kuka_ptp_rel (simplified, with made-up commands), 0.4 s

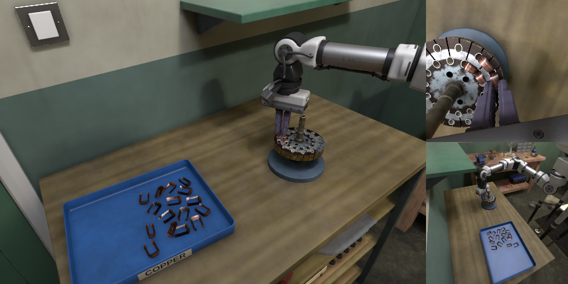R joints 52 102 -91 91 -77 89 -94, 783 -49 95, -2 1 -100, 73 69 0, 7. Torso joints 561. Base. Camera 202 284 522, 79 -18 -58, -26 -97 -5

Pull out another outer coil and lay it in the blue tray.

PTP_REL {A1 -0.15, A2 -0.15, A3 1.60, A4 -2.91, A5 3.54, A6 2.32, A7 -2.13}
GRIP(0.0)
